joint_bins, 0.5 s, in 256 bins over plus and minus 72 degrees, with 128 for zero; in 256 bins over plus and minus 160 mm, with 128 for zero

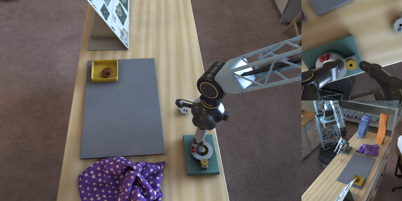R joints 4 37 0 103 -1 40 73, 725 -46 71, 0 -1 -100, 24 -97 1, 31, tips 0 -28 175, 30 125 157, 0 26 178, -30 122 159. Torso joints 480. Camera 583 498 952, 33 -51 -80, -83 -56 2

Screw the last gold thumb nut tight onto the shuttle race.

147 129 153 128 106 130 49 52 128 128 128 128 128 128 128 128 128 128 128 128 128
